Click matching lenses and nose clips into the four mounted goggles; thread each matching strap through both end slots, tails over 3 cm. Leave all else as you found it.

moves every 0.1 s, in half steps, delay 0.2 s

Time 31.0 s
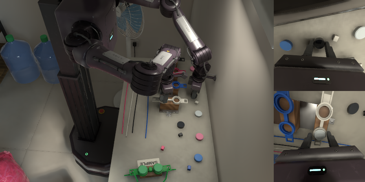C549 R530745446500600500519500402047e503645385 L574762465500600500467500406035e534658519

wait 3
R502476494 L496474502
R507454483500500500503 L495444504
R520456458e479470478 L494418513
R531470432 L484408523
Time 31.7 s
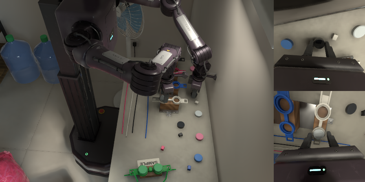C549 R531741444500600500519500402047e501643383 L574757465500600500467500406035e535654521

R540484416 L474412540500500500500e511442564
R542496412 L461428558e506448578
R542500412498500499500 L452452574e501464589
R541498414 L444476586e495478594
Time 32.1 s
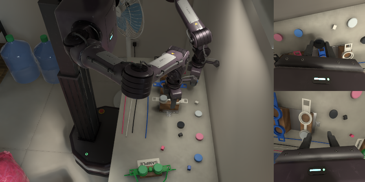C549 R539737427500600500519500402050e494639376 L568738473500600500467500406035e538642536

R542498412 L442490589
R544498411 L441496590
R542498412 L442500589
R541500411 L442500589
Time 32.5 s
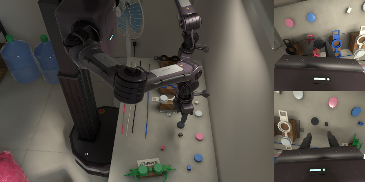C549 R551737404500600500519500402050e490639372 L555735495500600500467500406035e535638558

R542502412e515498513 L442500589
R541510414 L442504589
R539526420 L443514587
R534546428 L449522579e453510570
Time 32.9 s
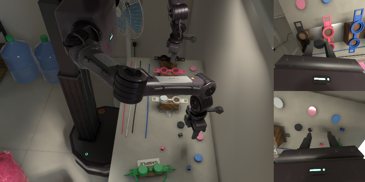C549 R559738387500600500519500402050e491639373 L544735512500600500467500406035e527639579

R525566447 L464532555e471512538
R514578466 L479536529
R505574482 L491524513
R501554496 L498506503
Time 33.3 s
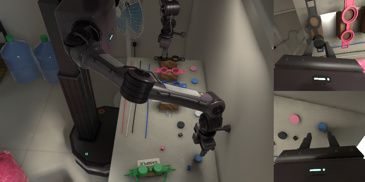C549 R565754374500600500519500402050e498649379 L535743525500600500467500406035e519642589

R496526502
R496506502
hold
hold
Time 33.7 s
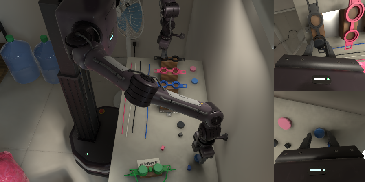C549 R566760373500600500519500402050e499653380 L535743525500600500467500406035e519642590

hold
hold
L498500499
L498500496
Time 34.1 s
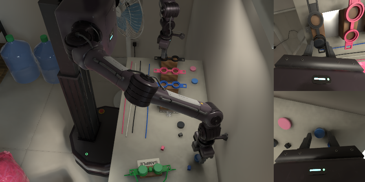C549 R566760374500600500519500402050e499653380 L536743525500600500467500406035e519642590

hold
hold
hold
L499502502
L500506503
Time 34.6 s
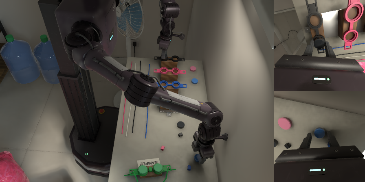C549 R566760374500600500519500402050e499653380 L536743524500600500467500406035e519643589

L500508503
L499510502
L497512500
L499516502
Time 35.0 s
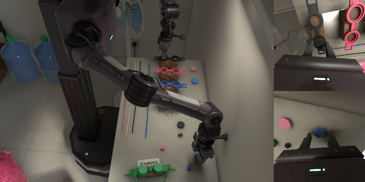C549 R566760374500600500519500402050e499653380 L536745524500600500467500406035e520643589

L499522502
L499528502
L499526502500500500500
hold
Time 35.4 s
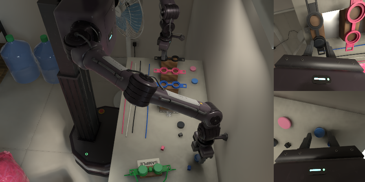C549 R565759373501600500519500402050e499654381 L536746524500600500467500406035e520644589

hold
hold
L499516502
L499508502
L499502502
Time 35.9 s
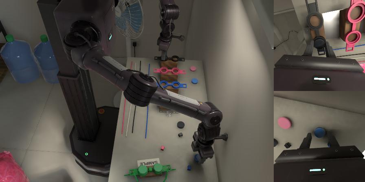C549 R565760374500600500519500402050e499654381 L536746525500600500467500406035e520644589

L499498502
L500496500
hold
hold
